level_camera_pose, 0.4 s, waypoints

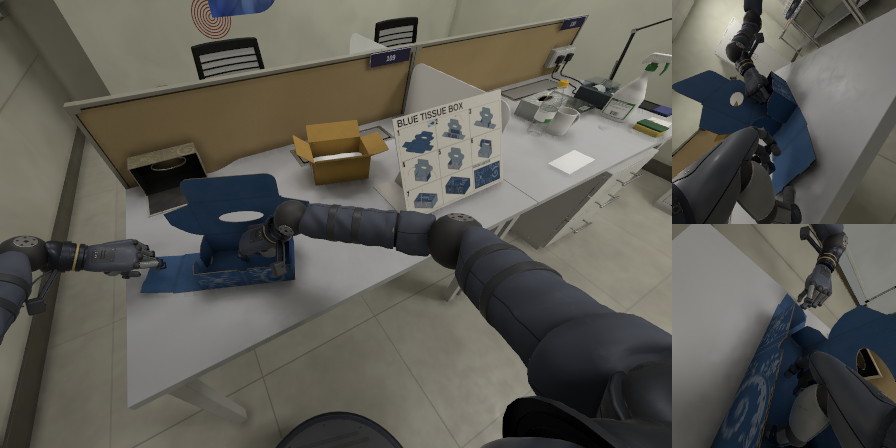R -196 591 408, 0 98 22, -100 -1 3, 48, tips 11 4 124, 14 90 126, 7 44 73, -10 40 65, -21 39 58. L -471 589 370, 15 93 33, -97 21 -14, 29, tips 17 -16 107, 16 -78 107, 6 -43 74, -9 -40 66, -21 -39 59. Base. Head -12 48. Camera 606, 0 74 67, 100 0 0
R451648352500598522400499503048t500500500i500500500m500500500r500500500l500500500 L382647343515593533403521486029t500500500i500500500m500500500r500500500l500500500 B500500500 E500500

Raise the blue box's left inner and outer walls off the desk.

R452651352501598521400501503052t504497500i501503500l501500499 L386649343517593533404523486029m500500499l500500499 E499500
